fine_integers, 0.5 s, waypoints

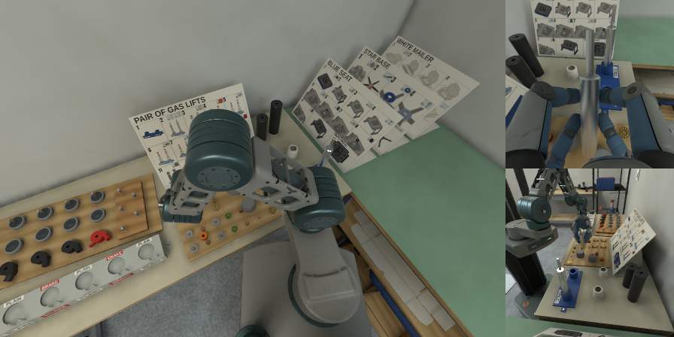R 398 155 173, 51 -70 -51, -77 -10 -63, 37, tips 0 -28 156, 28 0 156, 0 28 157, -29 0 156. Base. Head 1 57. Camera 10 165 788, 55 1 -84, 2 -100 0
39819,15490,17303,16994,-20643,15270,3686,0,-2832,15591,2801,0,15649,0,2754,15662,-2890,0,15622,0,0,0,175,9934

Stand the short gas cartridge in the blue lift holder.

42601,2346,16352,14445,-16337,21356,2196,0,-732,14591,-499,0,13649,0,-670,13674,403,0,13730,16,1,-6,159,9930
